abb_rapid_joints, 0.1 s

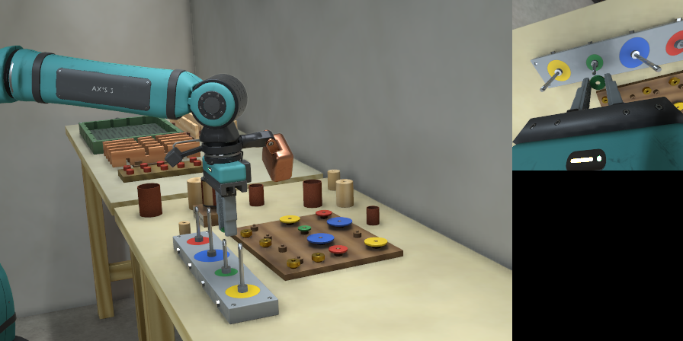R joints 24 -10 109 0 81 -32, 511 -194 112, 1 1 -100, -14 99 0, 26. Camera 338 -1430 517, 18 95 -24, 98 -19 -5
MoveAbsJ [23.5,-10.2,108.7,0.4,81.3,-31.6], vmax, fine, tool0;
g_MoveTo 26.2;

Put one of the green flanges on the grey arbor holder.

MoveAbsJ [24.4,-10.7,109.6,0.2,81.1,-32.5], vmax, fine, tool0;
g_MoveTo 0.1;
